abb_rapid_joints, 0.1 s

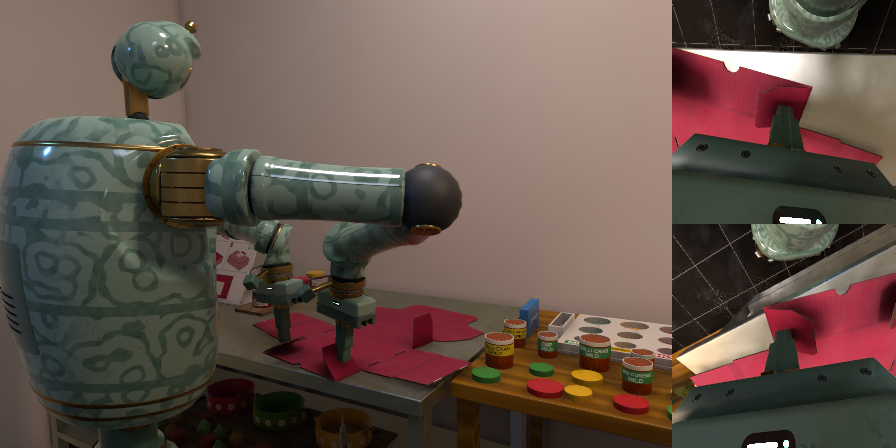R joints 92 48 -113 126 96 -77 96, 353 -175 898, -2 10 -99, -9 99 10, 0. L joints 77 19 -96 115 96 -97 134, 336 6 894, 1 -10 -100, -11 99 -10, 0. Torso joints 355. Base. Camera -265 -974 1273, 60 79 -12, 79 -61 -4
T_ROB_R: MoveAbsJ [92.4,48.3,-113.0,125.5,95.9,-76.8,96.3], vmax, fine, tool0;
T_ROB_R: g_MoveTo 0.0;
T_ROB_L: MoveAbsJ [76.7,18.6,-96.5,114.7,96.2,-97.4,134.0], vmax, fine, tool0;
T_ROB_L: g_MoveTo 0.0;
Set_torso [354.6];
Set_base [0.0,0.0,0.0];

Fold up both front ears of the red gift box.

T_ROB_R: MoveAbsJ [97.2,50.8,-114.2,127.4,100.3,-82.4,96.9], vmax, fine, tool0;
T_ROB_R: g_MoveTo 0.2;
T_ROB_L: MoveAbsJ [82.1,20.6,-97.8,118.2,103.5,-101.2,136.9], vmax, fine, tool0;
Set_base [-0.1,0.1,0.0];
